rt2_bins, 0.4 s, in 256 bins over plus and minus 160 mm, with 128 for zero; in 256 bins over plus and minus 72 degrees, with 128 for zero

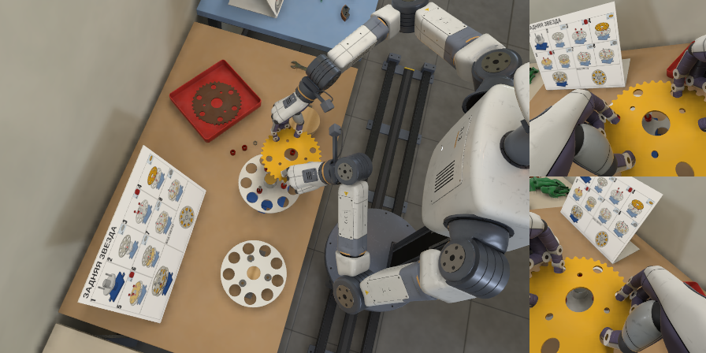R 506 -81 190, -17 30 -94, 87 49 0, 25, tips 15 18 124, 15 73 125, 7 44 63, -10 42 56, -22 41 51. L 449 20 190, 17 -30 -94, -87 -49 0, 25, tips 15 -19 124, 15 -73 125, 6 -44 63, -10 -42 56, -22 -42 51. Base. Camera 448 469 1321, 7 -34 -94, -96 -29 4

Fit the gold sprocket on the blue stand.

0 128 128 128 128 128 128 227 128 128 128 128 128 128 128 128 128 128 128 128 128 128 128 128 128 128 128 128 128 228 128 128 128 128 128 128 128 128 128 128 128 128 128 128 128 128 158 128
